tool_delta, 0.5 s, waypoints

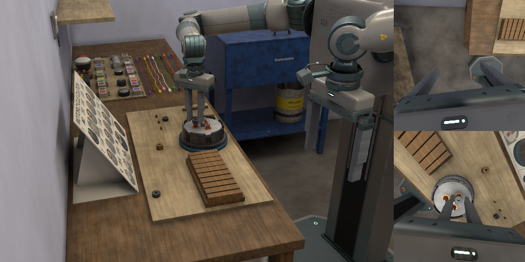R -19 645 1328, 0 100 0, -86 -1 52, 32. L 276 472 766, 0 100 0, -41 0 91, 128. Base. Camera 1552, -1 46 89, 100 2 0

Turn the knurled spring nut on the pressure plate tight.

R500500500501500357500 L500500500500500500500 B500500500
